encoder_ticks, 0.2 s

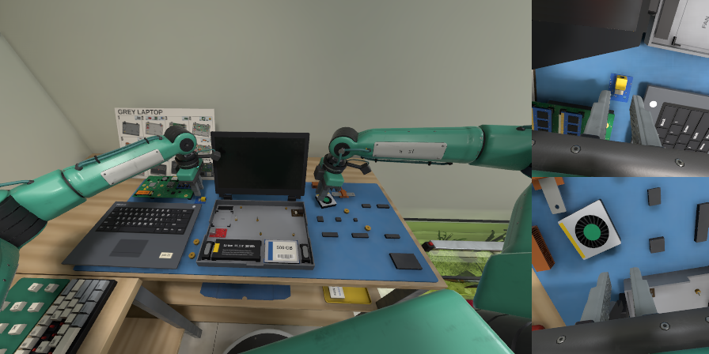R joints 112 62 -119 117 -83 71 -24, 511 -303 881, 3 10 -99, -97 26 -1, 23. L joints 83 29 -84 87 84 -92 -46, 645 119 868, 0 -1 -100, -97 25 0, 23. Torso joints 543. Base. Camera 137 -20 1341, 73 -17 -66, -23 -97 0
3328,2754,688,3380,1106,2856,1775,23,2995,2373,1096,3038,3005,997,1521,23,543,0,0,2048

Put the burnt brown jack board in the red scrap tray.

3323,2652,685,3400,1093,2874,1893,23,2995,2373,1096,3039,3005,997,1522,23,543,0,0,2048
